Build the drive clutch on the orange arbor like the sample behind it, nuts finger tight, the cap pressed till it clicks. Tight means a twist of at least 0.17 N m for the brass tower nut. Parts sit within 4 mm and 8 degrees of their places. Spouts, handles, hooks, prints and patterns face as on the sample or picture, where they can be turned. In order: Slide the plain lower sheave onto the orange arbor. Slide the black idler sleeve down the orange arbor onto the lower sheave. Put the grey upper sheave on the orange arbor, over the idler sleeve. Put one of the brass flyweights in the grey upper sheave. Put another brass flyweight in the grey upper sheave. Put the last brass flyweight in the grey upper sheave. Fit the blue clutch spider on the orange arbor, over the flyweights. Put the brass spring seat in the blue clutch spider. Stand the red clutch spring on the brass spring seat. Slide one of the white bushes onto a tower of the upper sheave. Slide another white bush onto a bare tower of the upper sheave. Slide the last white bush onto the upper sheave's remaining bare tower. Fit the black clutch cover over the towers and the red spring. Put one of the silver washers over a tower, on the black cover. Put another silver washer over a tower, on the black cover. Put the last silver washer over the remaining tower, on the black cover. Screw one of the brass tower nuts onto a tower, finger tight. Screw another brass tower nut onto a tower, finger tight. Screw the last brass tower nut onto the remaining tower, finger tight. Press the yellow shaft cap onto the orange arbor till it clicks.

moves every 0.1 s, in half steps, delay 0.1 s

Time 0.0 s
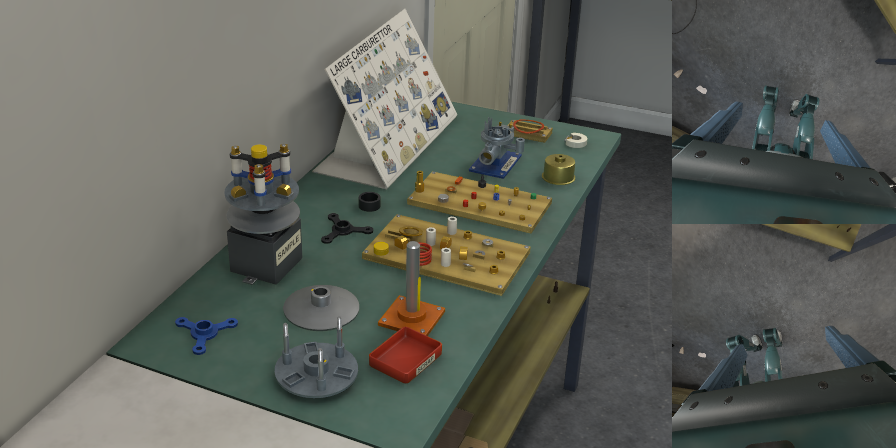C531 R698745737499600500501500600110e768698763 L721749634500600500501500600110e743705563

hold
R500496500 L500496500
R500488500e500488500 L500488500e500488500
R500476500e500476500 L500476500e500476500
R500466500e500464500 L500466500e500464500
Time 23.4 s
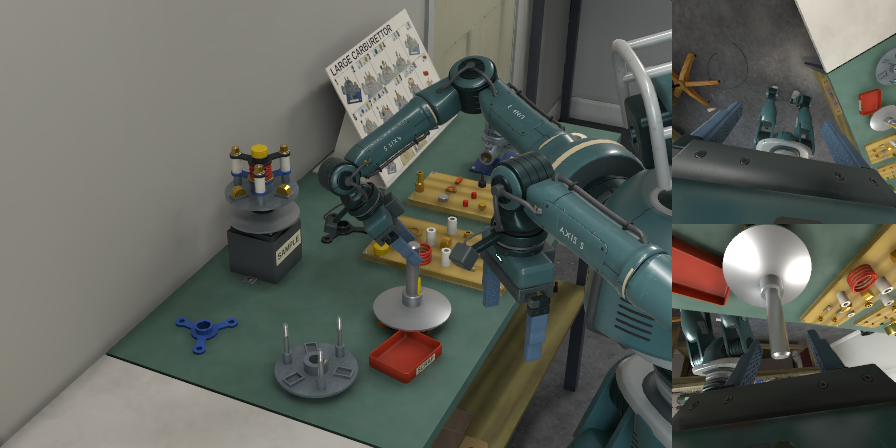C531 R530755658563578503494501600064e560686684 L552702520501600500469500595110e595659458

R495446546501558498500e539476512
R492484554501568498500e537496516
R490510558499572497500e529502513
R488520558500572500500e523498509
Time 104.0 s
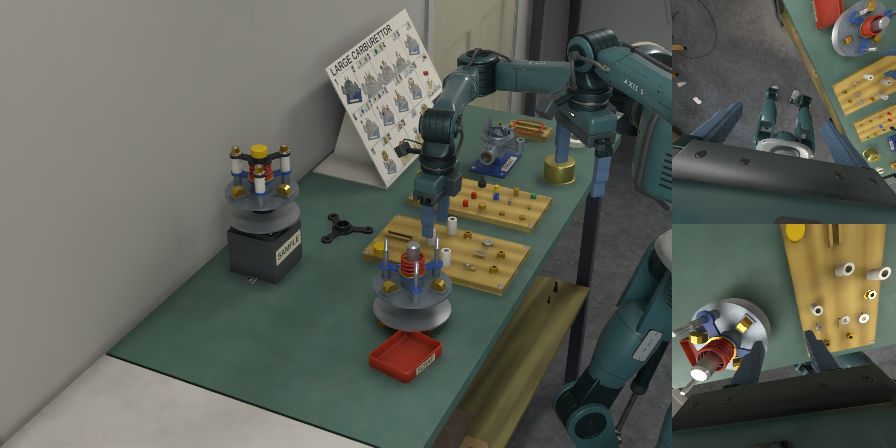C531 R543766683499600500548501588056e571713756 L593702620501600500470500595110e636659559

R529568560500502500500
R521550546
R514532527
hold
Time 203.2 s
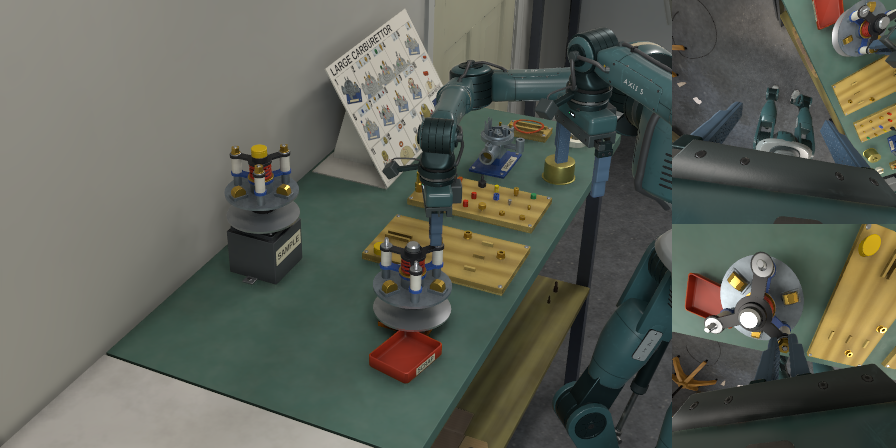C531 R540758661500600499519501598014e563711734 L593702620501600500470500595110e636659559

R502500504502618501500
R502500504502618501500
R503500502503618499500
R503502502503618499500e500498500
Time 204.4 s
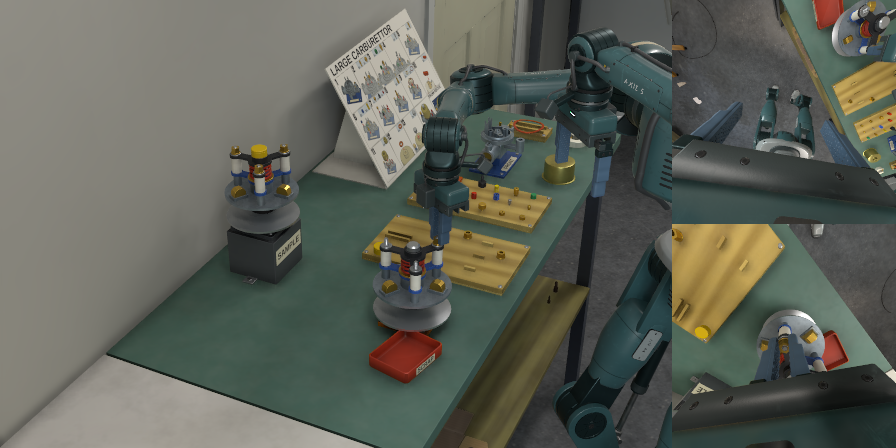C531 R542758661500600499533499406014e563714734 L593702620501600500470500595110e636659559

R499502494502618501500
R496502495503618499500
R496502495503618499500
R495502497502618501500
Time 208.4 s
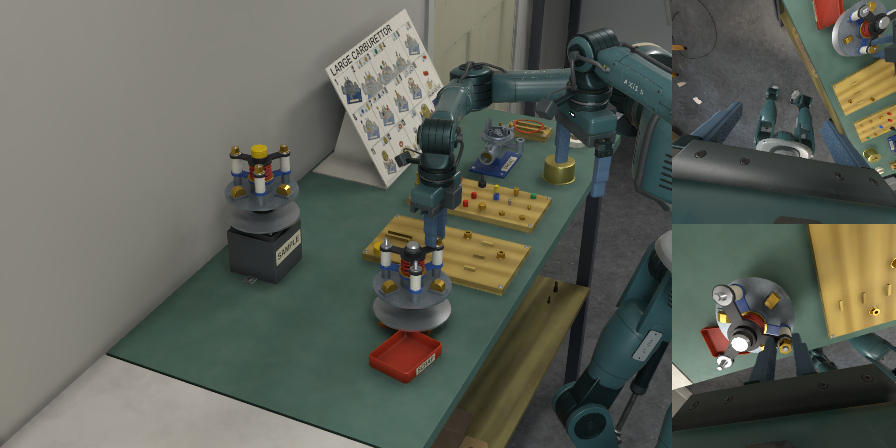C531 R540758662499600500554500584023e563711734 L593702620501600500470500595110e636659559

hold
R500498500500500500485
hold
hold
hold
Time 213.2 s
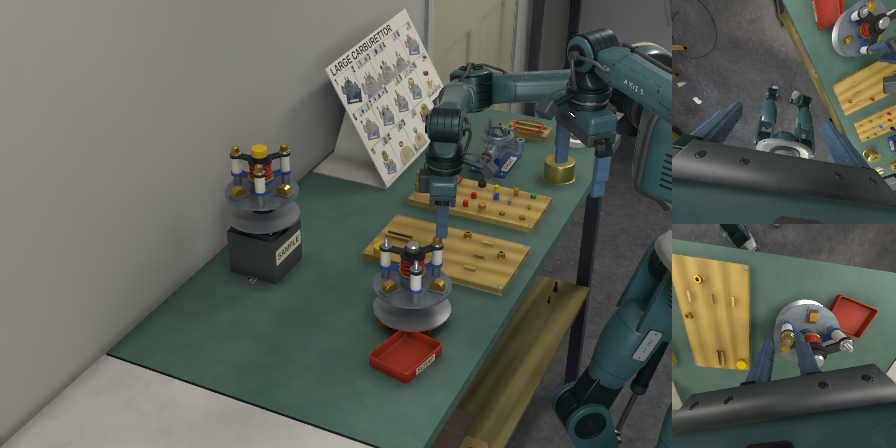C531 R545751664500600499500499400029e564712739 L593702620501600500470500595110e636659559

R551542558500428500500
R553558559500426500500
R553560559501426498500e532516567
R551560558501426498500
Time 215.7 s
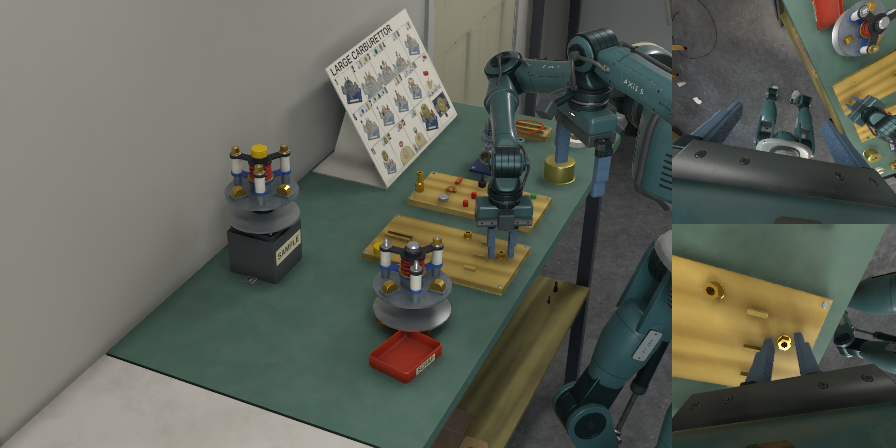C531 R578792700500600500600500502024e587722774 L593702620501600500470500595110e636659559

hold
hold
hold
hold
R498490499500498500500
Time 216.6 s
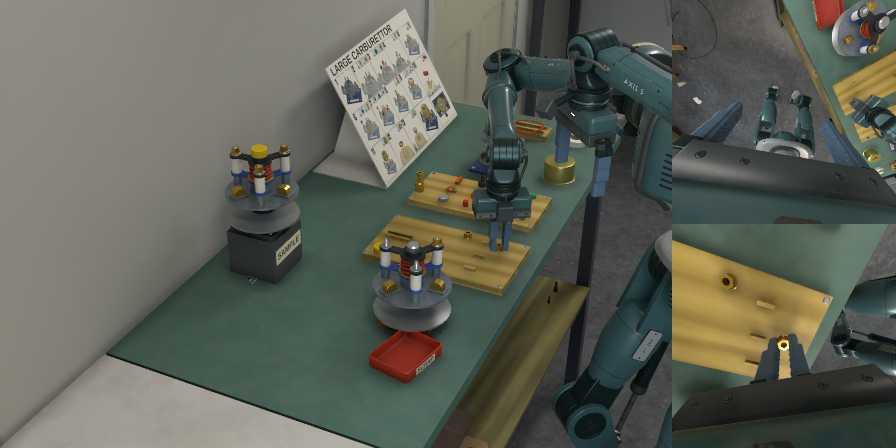C531 R574784698500600500599500516014e584719772 L593702621501600500470500595110e636659559

R436448456500438500500
R434452455500432500500
R431454455500432500500
R431454455500432500500
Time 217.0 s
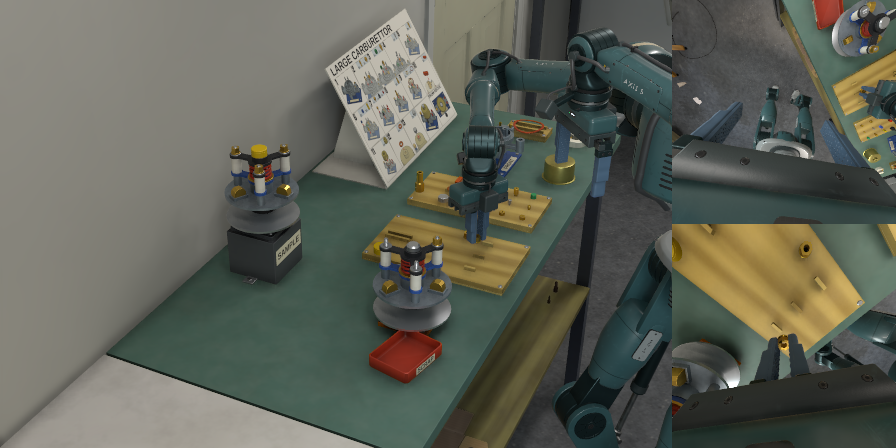C531 R560773689500600500580500560014e575716762 L593702620500600500470500595110e636659559

R431452455499432502500
R431452455499432502500
R431454455500430500500
R432454454500430500500
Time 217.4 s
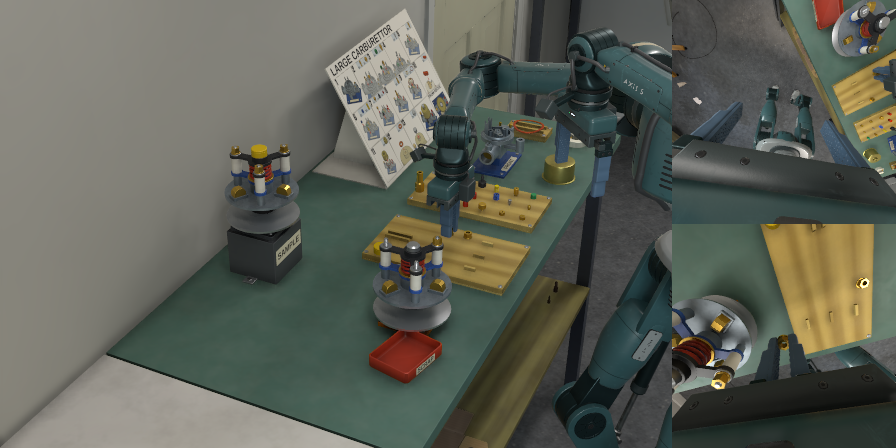C531 R545763679500600501540499592014e568712750 L593702621500600500470500595110e636659559

R431456455499432502500
R431458455499432502500
R431460455500430500500
R433464456500432500500
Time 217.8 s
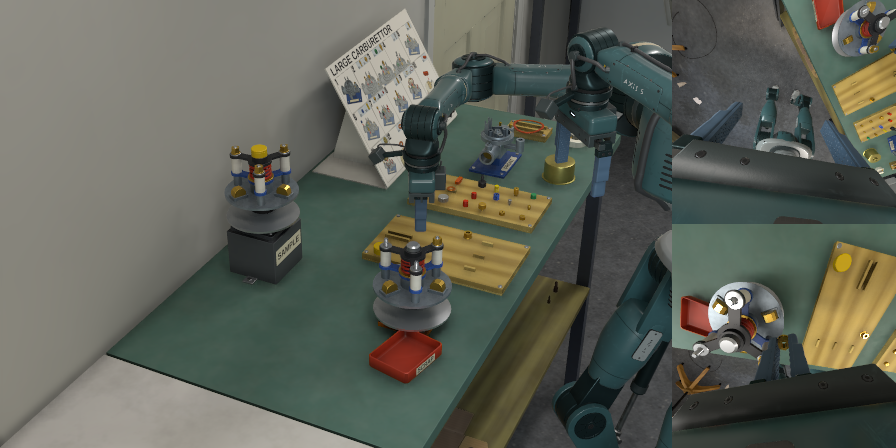C531 R530754669500600501490499600014e563708736 L593702621500600500470500595110e636659559

R435468457499434502500
R445476464499444502500
R457486474501458503500
R474494484501474503500
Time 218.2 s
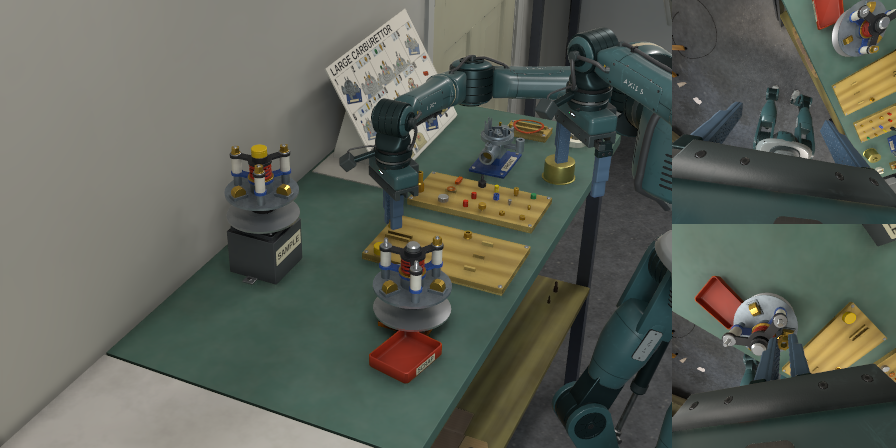C531 R518748661500600501451499587014e561704723 L593702620501600500470500595110e636659559

hold
hold
hold
hold
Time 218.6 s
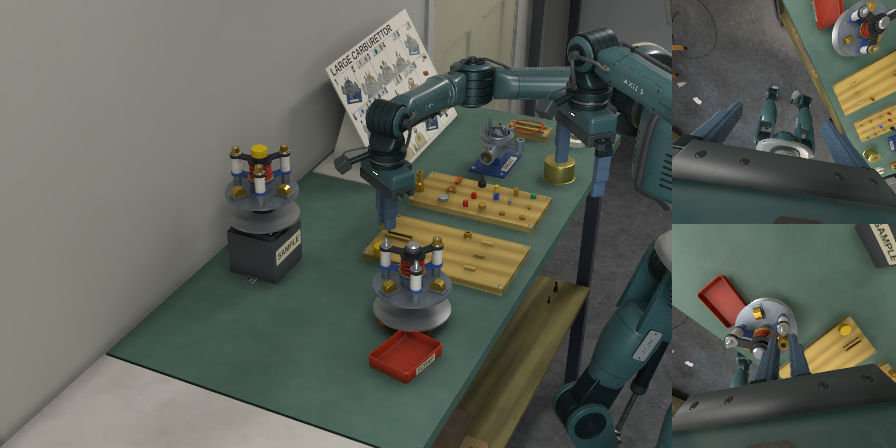C531 R517748661499600501447499585014e561703721 L593702621501600500470500595110e636659559

R500512500
R498522499
R498526499
R500522500
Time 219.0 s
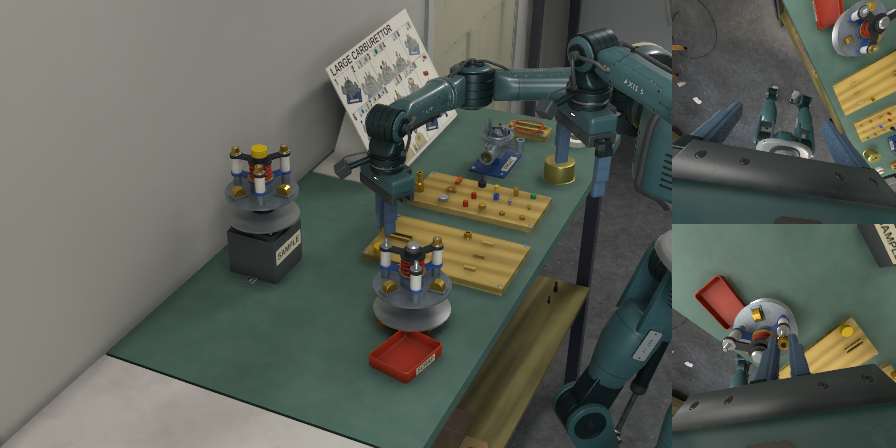C531 R517752660499600501447499585014e561705721 L593702620501600500470500595110e636659559

R500514500
hold
hold
hold
R500504500
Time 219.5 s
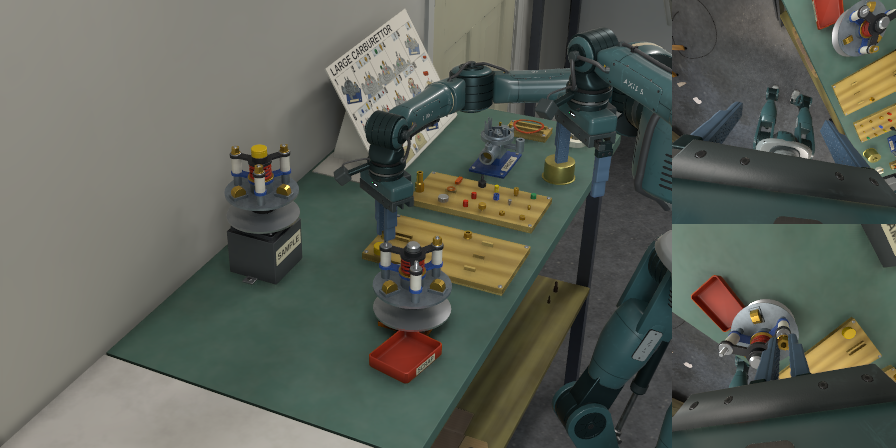C531 R517754660499600501447499585014e561706722 L593702620501600500470500595110e636659559

R500510500
R502516501
R502516501
R500510500
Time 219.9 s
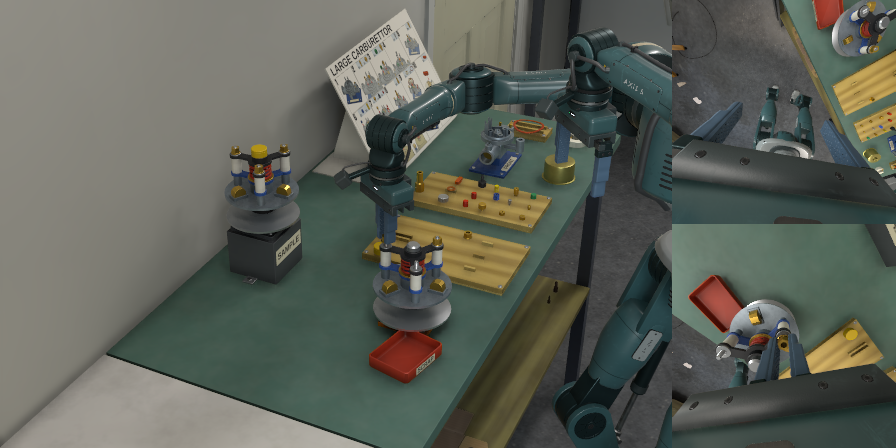C531 R517757660499600501447499585014e561707722 L593702620501600500470500595110e636659559

hold
hold
R500502500
R500502500500508500500
R500502500500548500500
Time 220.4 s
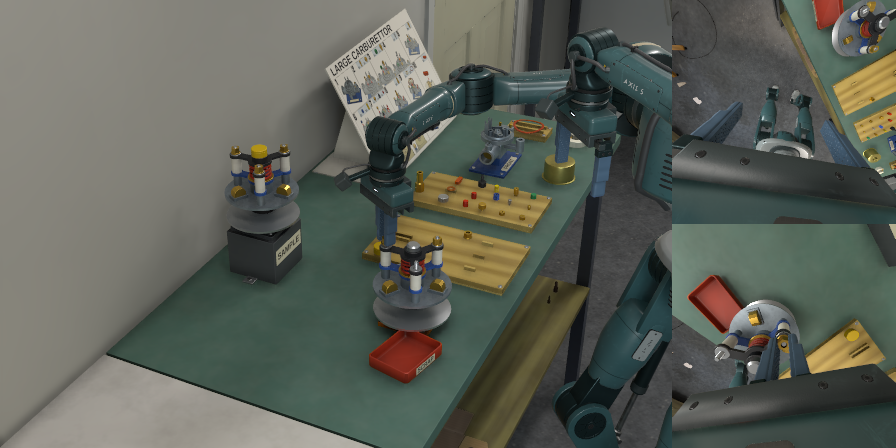C531 R517757660499600500449499586014e561708722 L593702620501600500470500595110e636659559

R500502500502590501500
R500502500502612501500
R498502499502616501500
R498502499502618501500
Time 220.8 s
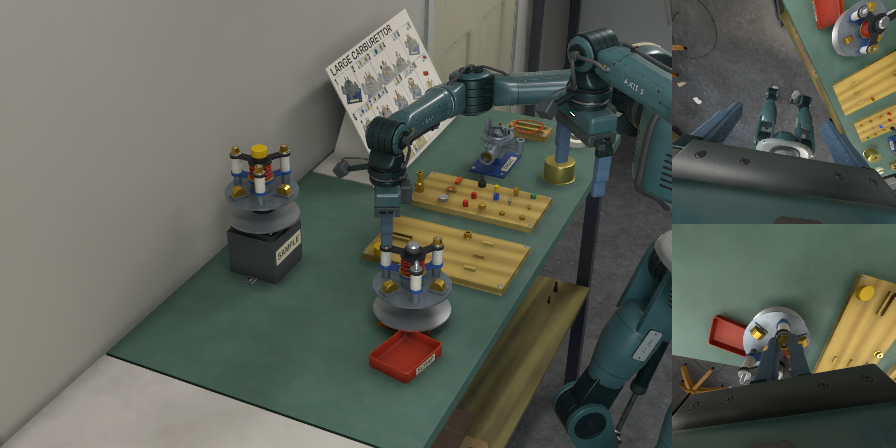C531 R517757660499600500522500598014e561708722 L593702620501600500470500595110e636659559

R498502499502618501500
R500502500502616501500
R500502500502616501500
R498502499502616501500
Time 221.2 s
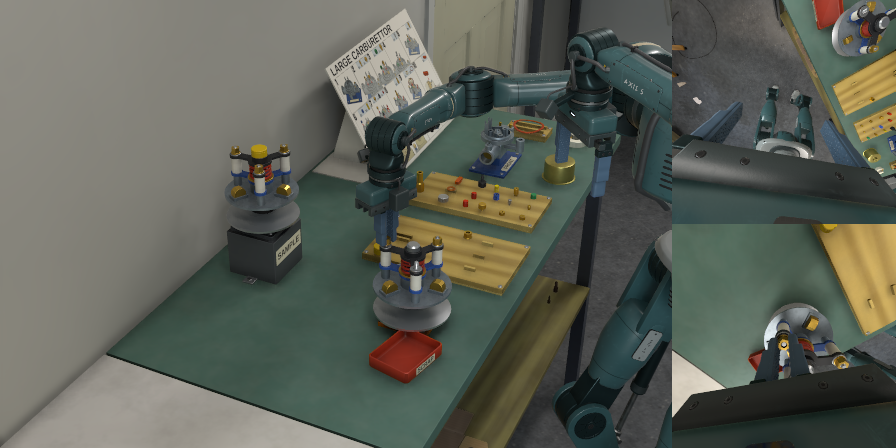C531 R517757660499600500588501547014e561709722 L593702621501600500470500595110e636659559

R498502499502616501500
R498502499502618501500
R500502500502618501500
R498502499499616502500
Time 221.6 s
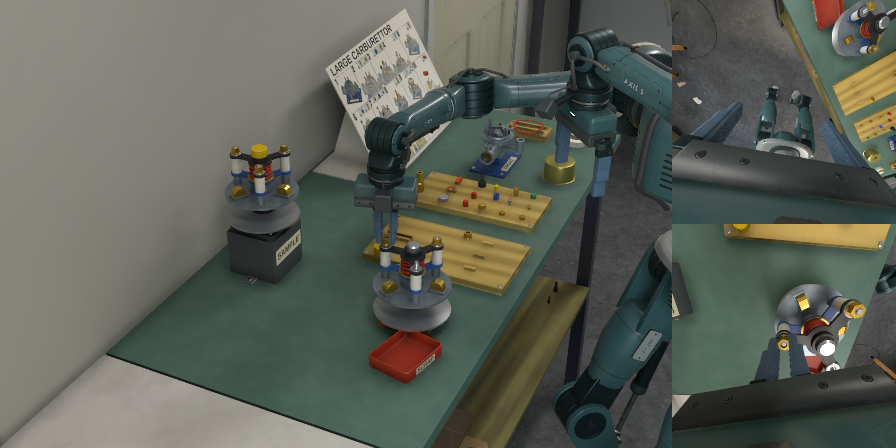C531 R517757660499600501593501463014e561710721 L593702621500600500470500595110e636659559

R498502499501616503500
R498502499502618501500
R498502499502618501500
R499502502501618503500
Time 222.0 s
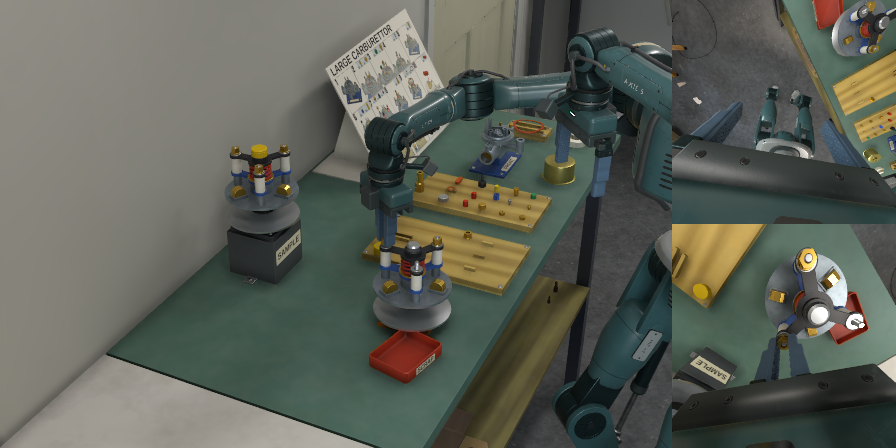C531 R517757660500600500532500405014e561711721 L593702621501600500470500595110e636659559

R499502502501616503500
R497502501502616501500
R498502499502616501500
R500502500502618501500
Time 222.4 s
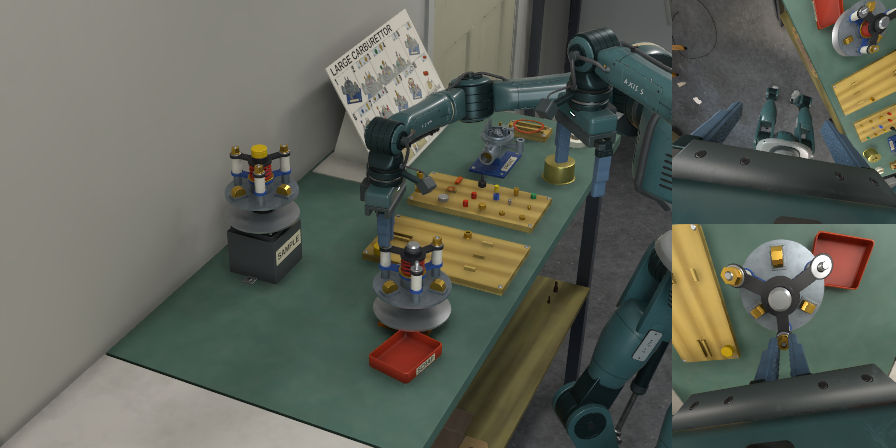C531 R517757660499600500449500414014e561712721 L593702621501600500470500595110e636659559

R500502500502618501500
R500502500502616501500
R500502500502616501500
R500502500502618501500
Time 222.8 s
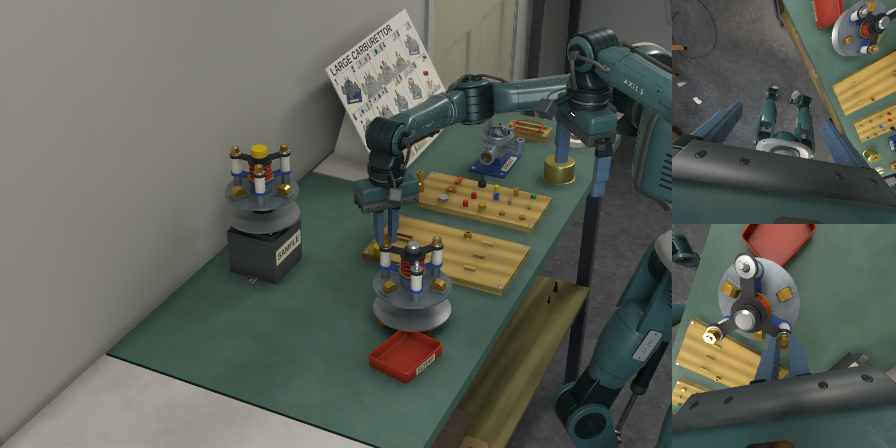C531 R517757660499600500401499483014e561713721 L593702621501600500470500595110e636659559

R500502500500610500500
R500502500500568500500
R498502499500526500500
hold
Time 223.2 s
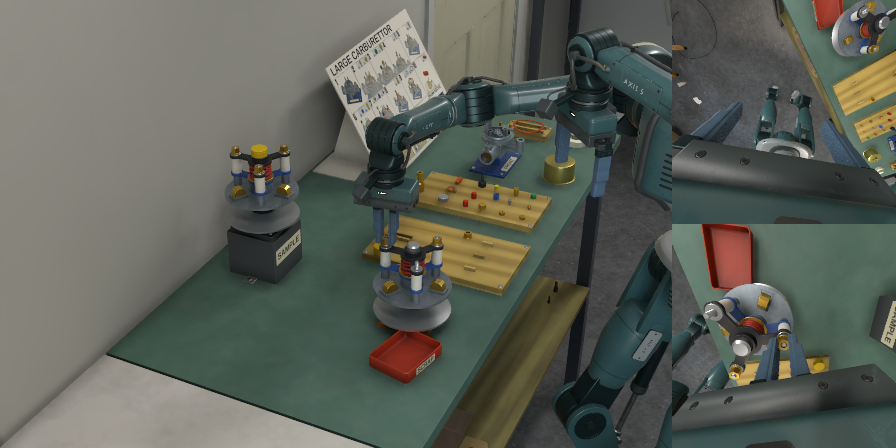C531 R517757660499600500406499535014e561714721 L593702621501600500470500595110e636659559

R500500500502500501500
hold
hold
R500502500500500500510
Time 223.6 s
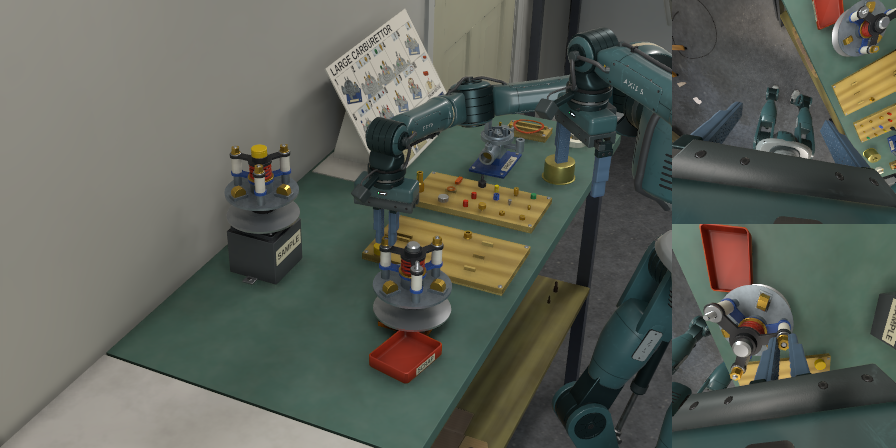C531 R517757660499600500406499535014e561714721 L593702620501600500470500595110e636659559

R500502500502500501509
hold
hold
R500498500500492500500
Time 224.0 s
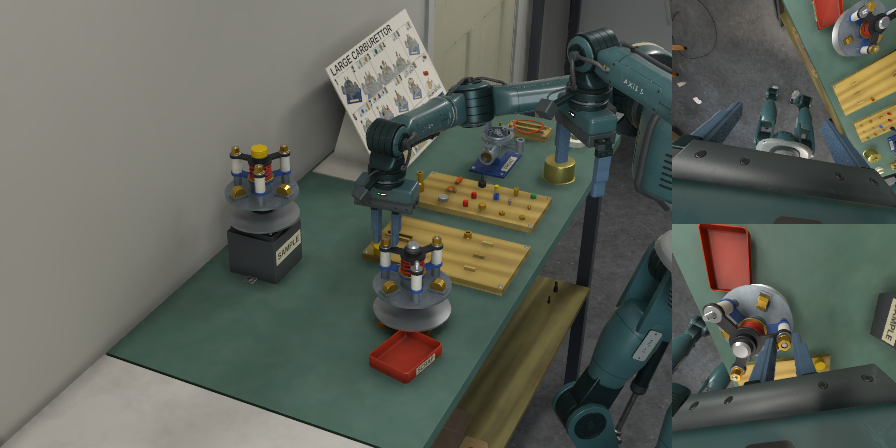C531 R517757660498600501407498535023e561714720 L593702620501600500470500595110e636659559

R500498500501452498500
R498500499501408498500
R498500499500386500500
R500500500500382500500
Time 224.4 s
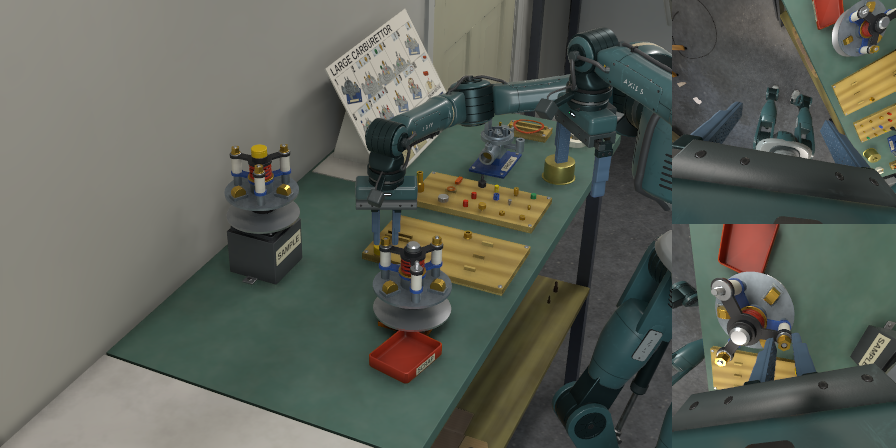C531 R517757660499600501402499480023e561713720 L593702620501600500470500595110e636659559

R500500500500382500500
R500500500501382498500
R500500500501382498500
R500500500500382500500
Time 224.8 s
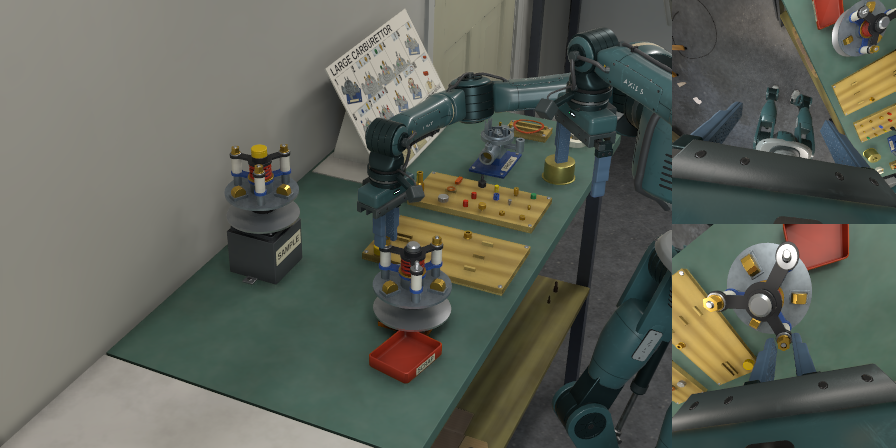C531 R517757660499600501453501412023e561711721 L593702620501600500470500595110e636659559

R500500500500384500500
R500500500500384500500
R500500500501382498500
R500500500501382498500
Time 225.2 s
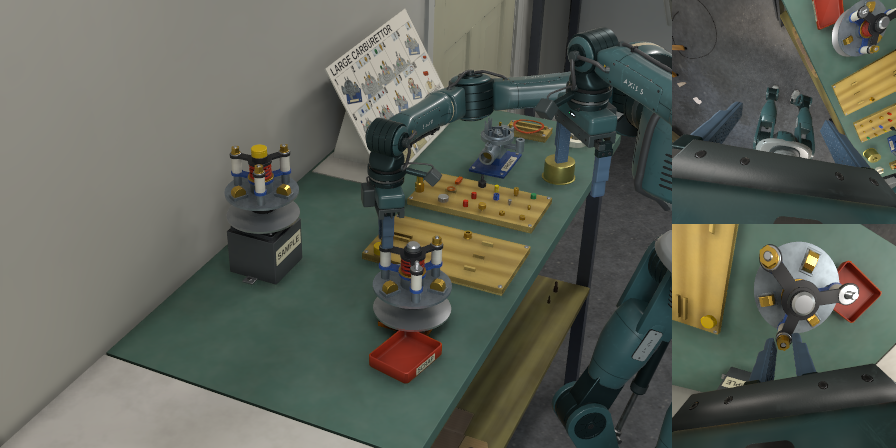C531 R517757660499600501537501407023e561710721 L593702620501600500470500595110e636659559

R501500498500382500500
R500500500500382500500
R500500500500382500500
R500500500501382498500
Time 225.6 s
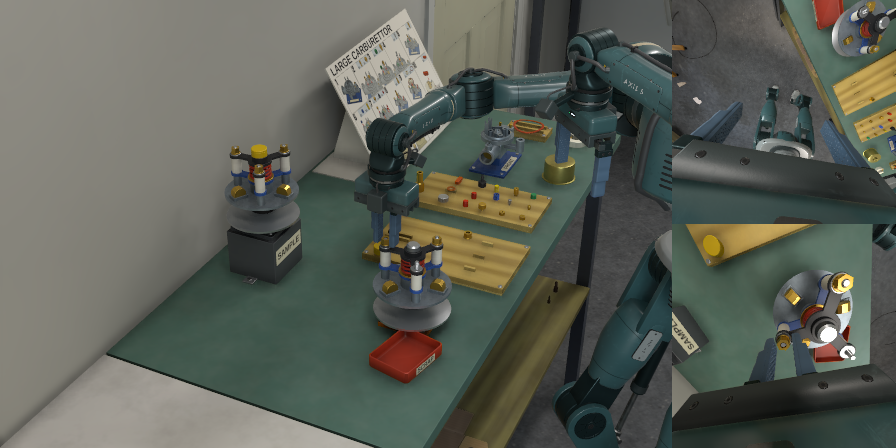C531 R517757660499600501595502468023e561709721 L593702620501600500470500595110e636659559

R500500500501382498500
R501500498500382500500
R500500500500382500500
R500500500501382498500
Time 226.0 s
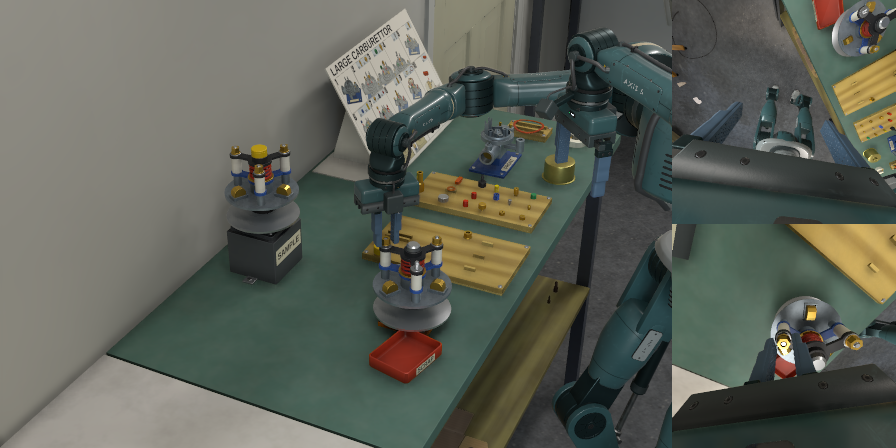C531 R517757660498600501585501553023e561708721 L593702620501600500470500595110e636659559

R500500500501384498500
R500500500500382500500
R500500500500382500500
R500500500501390498500
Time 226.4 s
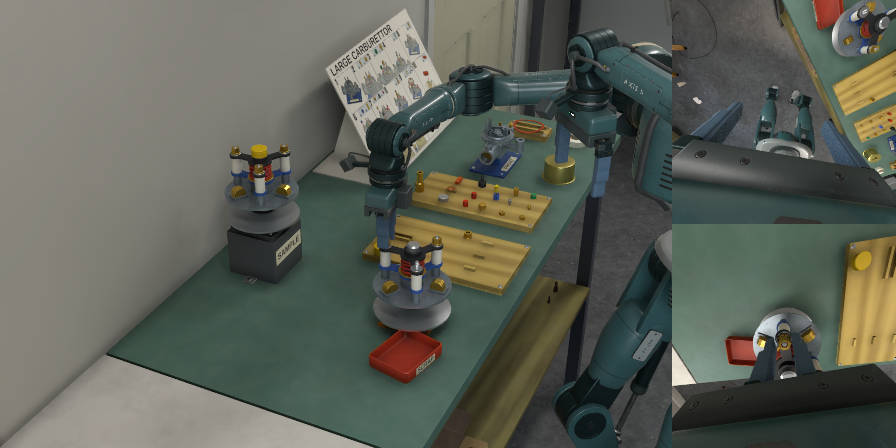C531 R517757660498600501514499599023e561708722 L593702620501600500470500595110e636659559

R500500500501432498500
R500500500500474500500
hold
hold
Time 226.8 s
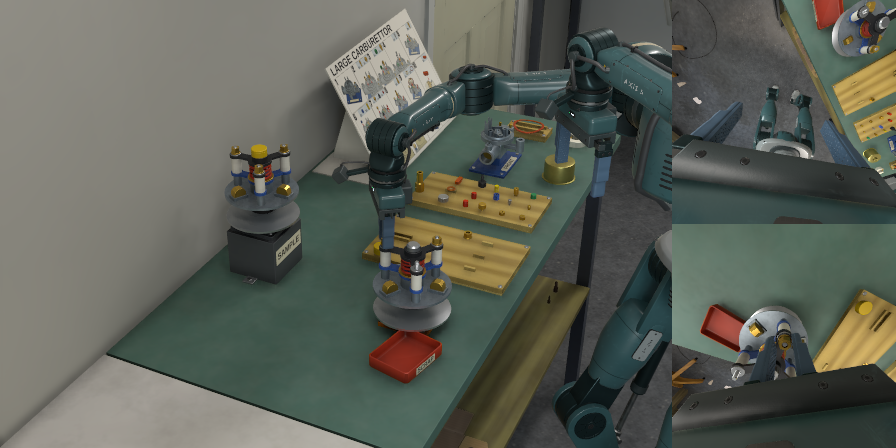C531 R517757660499600501483499599023e561707721 L593702620501600500470500595110e636659559

R500500500500502500485
hold
hold
hold
R500500500500508500500
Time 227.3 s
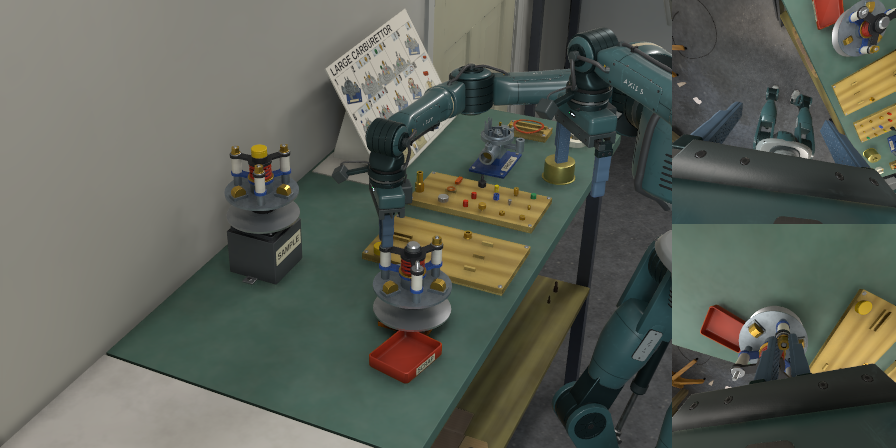C531 R517757660499600501484499599014e561707721 L593702620501600500470500595110e636659559

R500500500500548500500
R500502500500592500500
R500502500500612500500
R500502500499616502500
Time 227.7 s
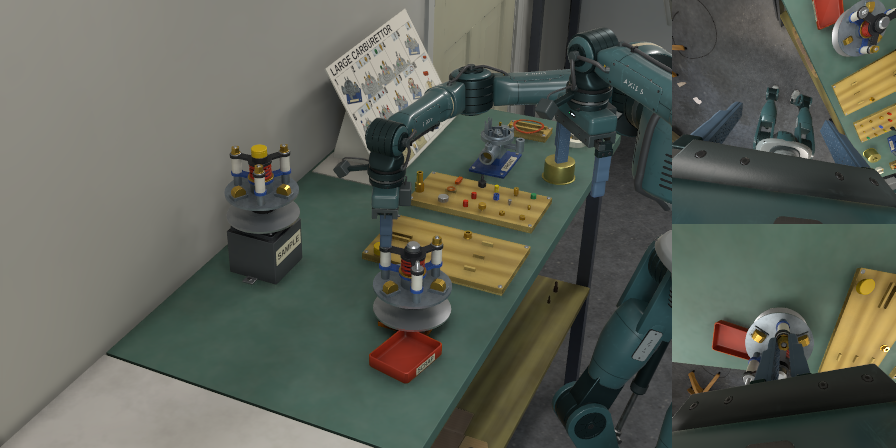C531 R517757660499600501529500596014e561708721 L593702620501600500470500595110e636659559

R498502499501618503500
R498502499502620501500
R500500500500618500500
R500500500500618500500
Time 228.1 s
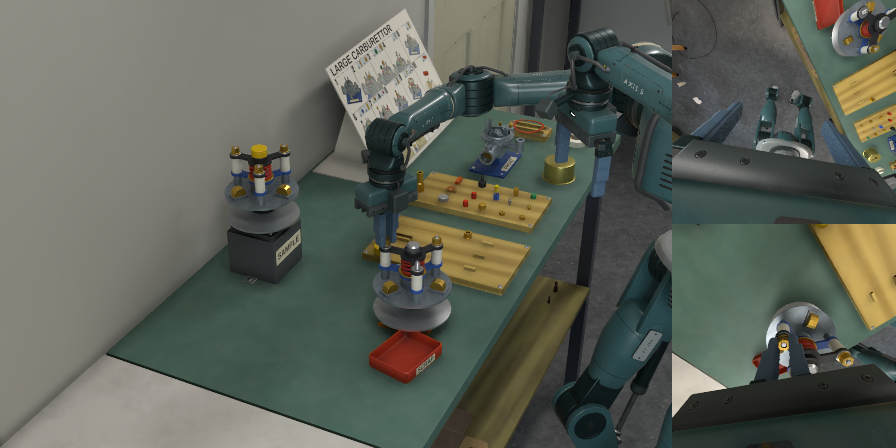C531 R517757660499600500592501539014e561708721 L593702621501600500470500595110e636659559

R500502500502618501500
R498502499502618501500
R498502499502618501500
R498502499499618502500
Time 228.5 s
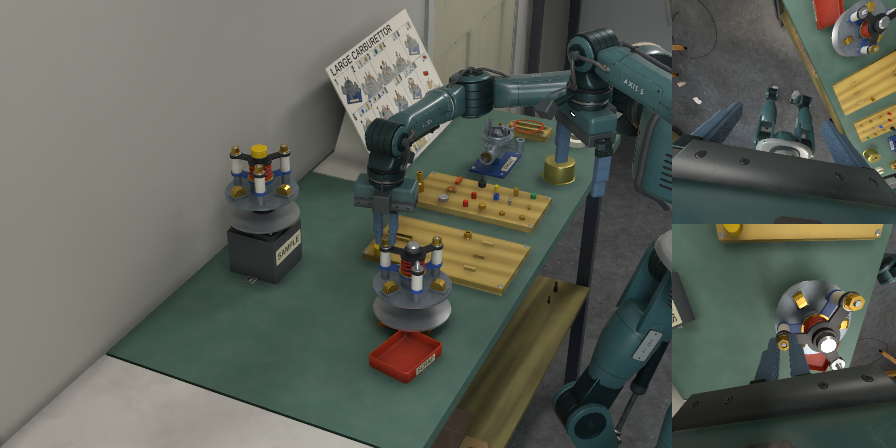C531 R517757660499600501589501455014e561709721 L593702621500600500470500595110e636659559

R500502500501618503500
R499502502502618501500
R499502502502618501500
R499502502502618501500
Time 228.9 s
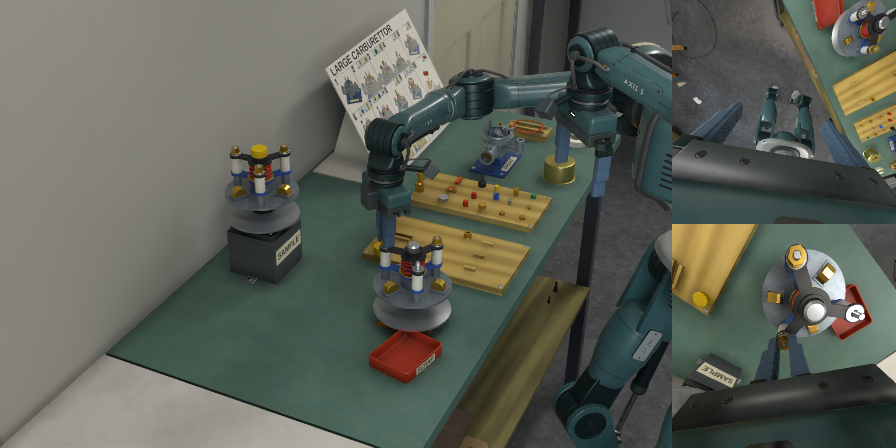C531 R517757660500600500523500403014e561710721 L593702620501600500470500595110e636659559

R499502502503618502500
R499502502503618502500
R499502502502618501500
R501502503502618501500
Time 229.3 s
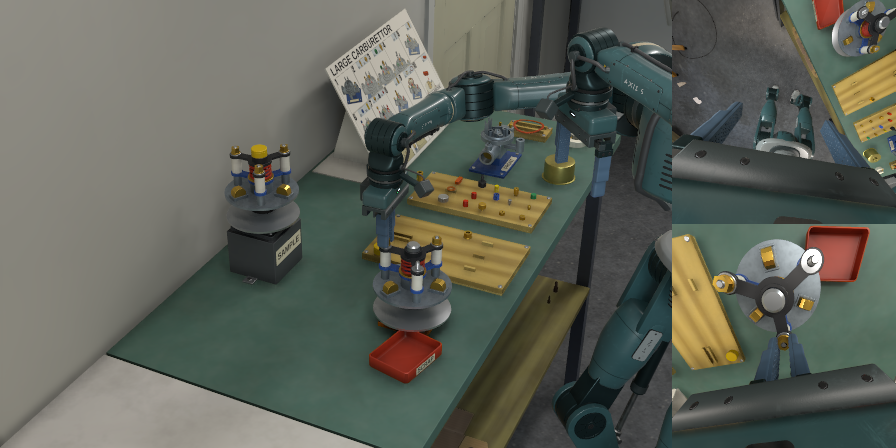C531 R517757660499600500440499420014e561711721 L593702620501600500470500595110e636659559

R501500503502618501500
R500500500502618501500
R500500500500618500500
R500500500500610500500
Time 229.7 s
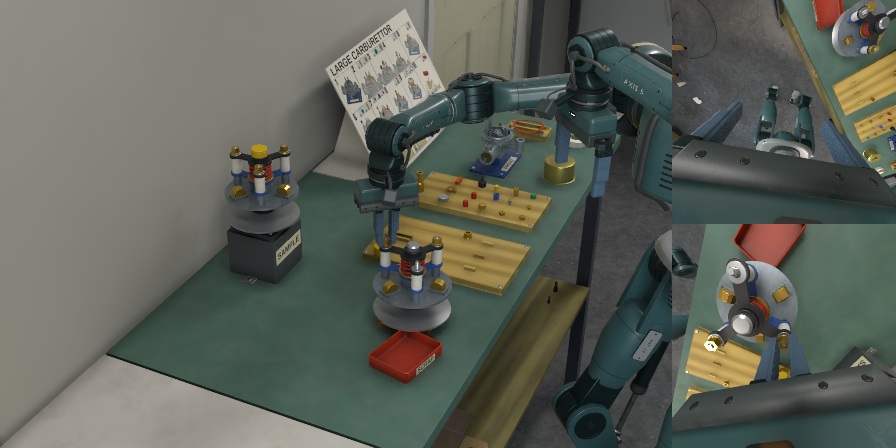C531 R517757660499600500400499494014e561712721 L593702620501600500470500595110e636659559

R500500500500570500500
R500500500502526501500
hold
hold
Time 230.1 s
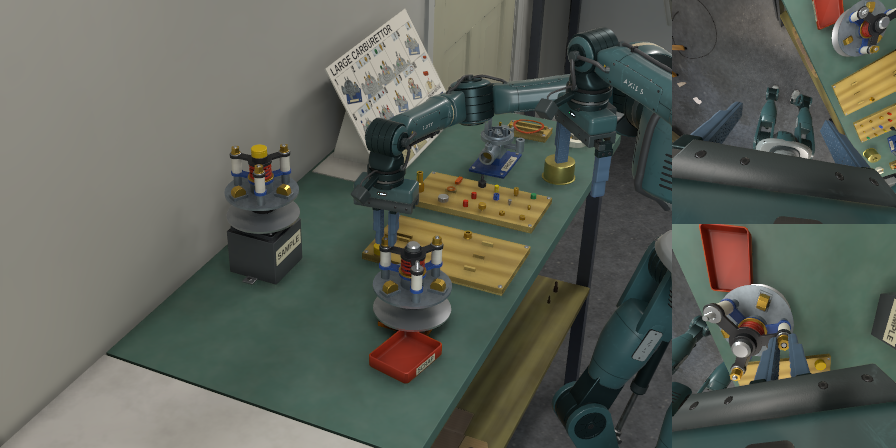C531 R517757660499600500407499536014e561713721 L593702620501600500470500595110e636659559

R500502500500500500510
R500500500500500500509
hold
R500500500
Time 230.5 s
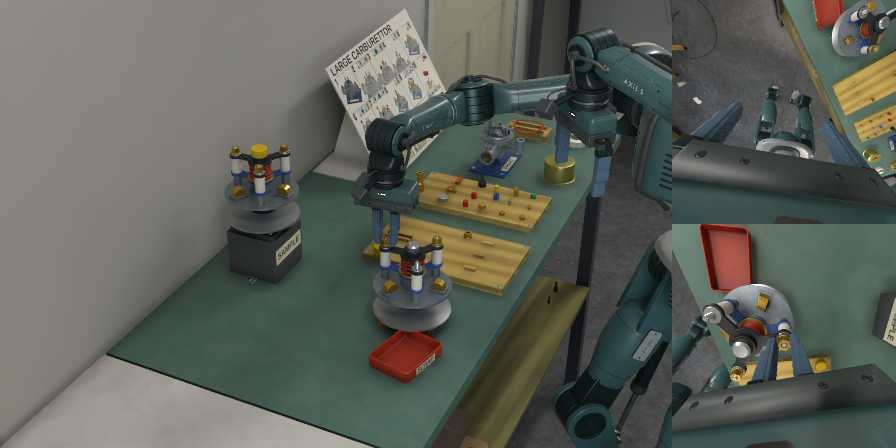C531 R517757660499600500407499536023e561713721 L593702620501600500470500595110e636659559

R500500500502492501500
R500500500502452501500
R500500500500408500500
R500500500501386498500
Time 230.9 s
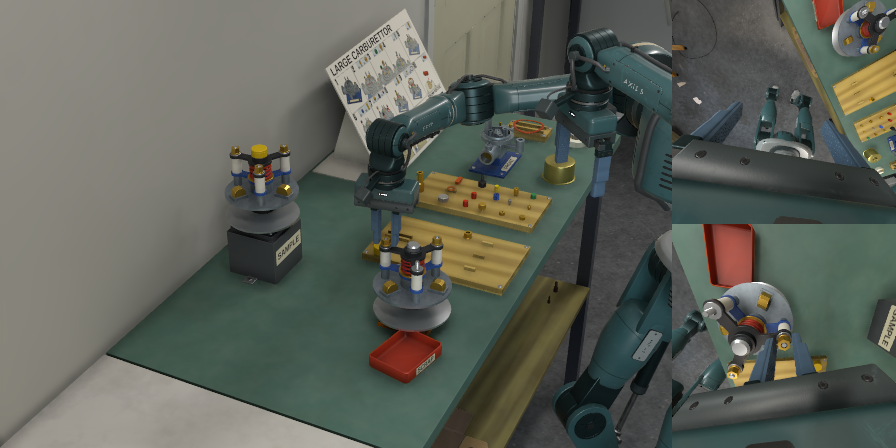C531 R517757660499600501401498512023e561712721 L593702620501600500470500595110e636659559

R498500499501382498500
R498500499500382500500
R500500500500384500500
R500500500500384500500
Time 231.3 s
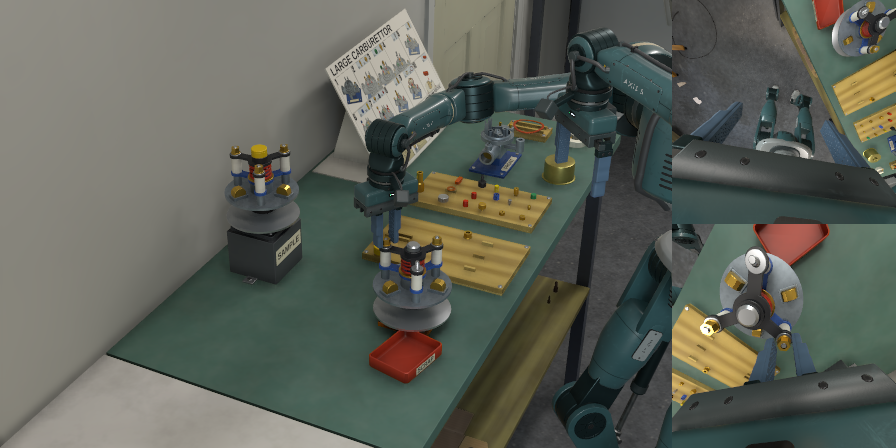C531 R517758660499600501427500432023e561711721 L593702620501600500470500595110e636659559

R500500500500382500500
R500500500501382498500
R500500500501382498500
R501500498500382500500
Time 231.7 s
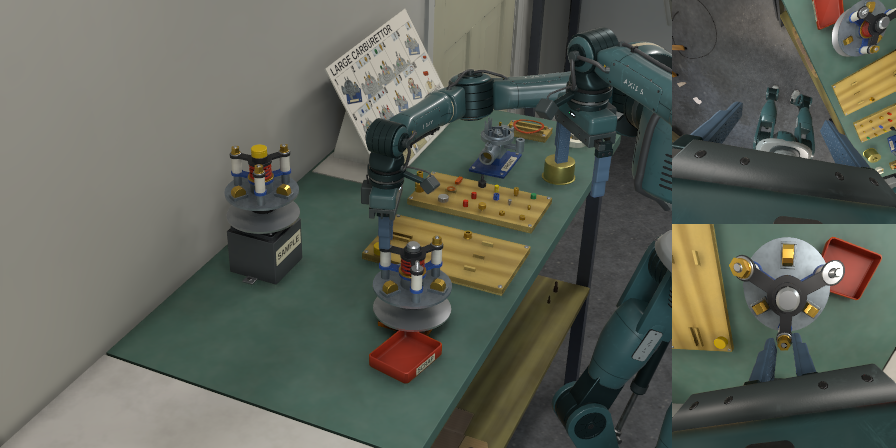C531 R517757660499600501504501400023e561710721 L593702620501600500470500595110e636659559

R500500500500382500500
R500500500500382500500
R498500499500382500500
R500500500501382498500
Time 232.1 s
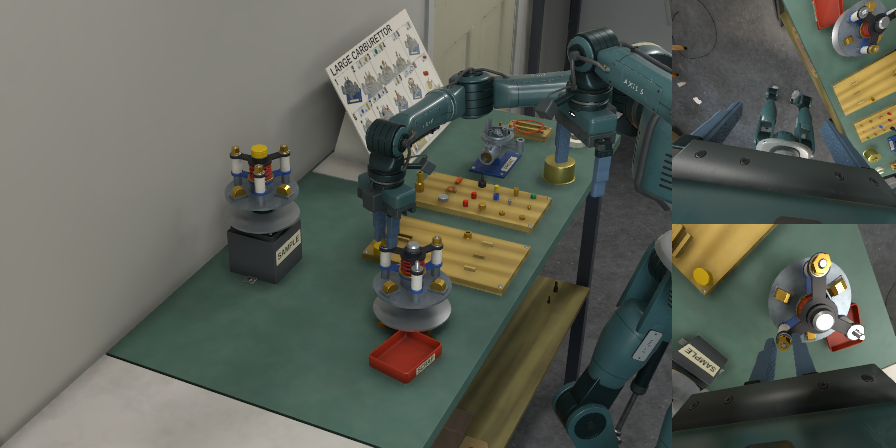C531 R517758660498600501580502439023e561709721 L593702620501600500470500595110e636659559

R501500498501382498500
R501500498500382500500
R500500500500382500500
R501500503501384498500
